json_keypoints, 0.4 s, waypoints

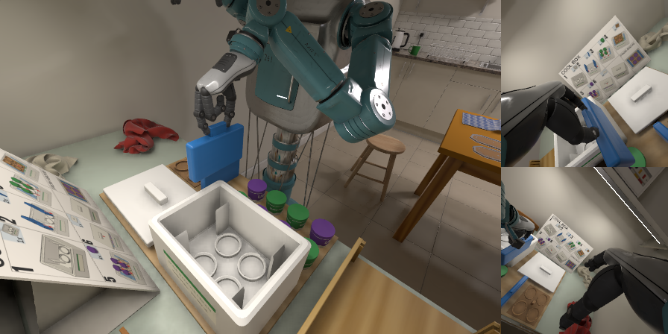R 405 -38 495, 0 0 -100, 100 0 0, 96, tips 15 -12 123, 21 106 124, 4 106 125. L 518 196 290, 0 0 -100, -99 -10 0, 24, tips 15 -20 124, 15 -73 125, 6 -45 62. Camera 764 555 501, -57 -58 -59, -75 66 8
{"right": {"points": [404.7, -37.5, 614.8, 346.7, -37.5, 494.8, 462.7, -37.6, 494.8], "thumb": [15.0, -12.0, 123.1], "index": [21.2, 105.6, 124.2], "middle": [4.0, 106.3, 125.3]}, "left": {"points": [518.3, 196.4, 410.2, 495.9, 194.0, 290.3, 539.9, 198.4, 290.1], "thumb": [15.2, -19.8, 124.1], "index": [14.6, -73.0, 125.1], "middle": [6.2, -45.0, 62.3]}}

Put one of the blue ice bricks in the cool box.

{"right": {"points": [404.7, -38.1, 614.9, 346.6, -38.0, 494.9, 462.6, -38.0, 494.9]}, "left": {"points": [587.3, 237.1, 414.8, 573.2, 236.0, 294.7, 602.1, 238.9, 294.8], "thumb": [16.3, -38.5, 120.1], "index": [17.3, -55.5, 120.9], "middle": [6.3, -45.0, 62.1]}}
